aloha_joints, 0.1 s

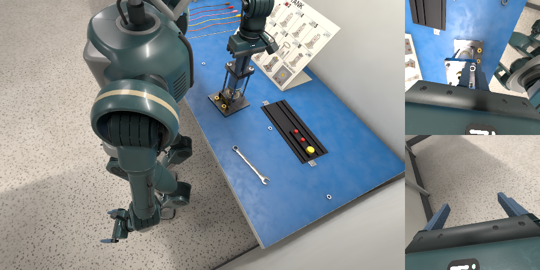R joints 1 24 -114 36 -79 43 -166, -183 -311 478, -82 -1 -57, -1 100 0, 110. L joints 146 26 -123 123 -47 66 7, 320 86 1096, 1 0 -100, -91 -42 -1, 12. Torso joints 406. Base. Camera 165 -491 1568, 6 55 -84, 100 2 9
[2.547, 0.451, -2.144, 2.141, -0.825, 1.150, 0.129, 0.11, 0.017, 0.418, -1.988, 0.625, -1.376, 0.750, -2.900, 1.00, 0.406, 0.000, 0.000, 0.000]

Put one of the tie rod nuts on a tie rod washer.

[2.551, 0.449, -2.148, 2.142, -0.821, 1.147, 0.148, 0.25, 0.017, 0.418, -1.988, 0.625, -1.376, 0.750, -2.900, 1.00, 0.406, 0.000, 0.000, 0.000]
